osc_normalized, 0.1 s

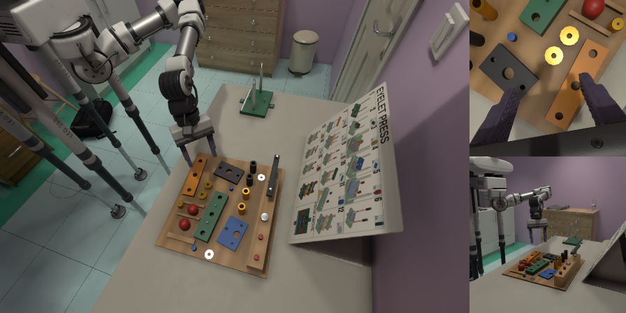R 632 -150 110, 23 -26 -94, -75 -66 0, 68. Base. Camera 852 -489 639, -19 56 -81, 97 26 -5

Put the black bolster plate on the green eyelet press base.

[0.083, 0.040, -0.072, -0.020, -0.032, 0.209, -0.24, 0.000, 0.000, 0.000]
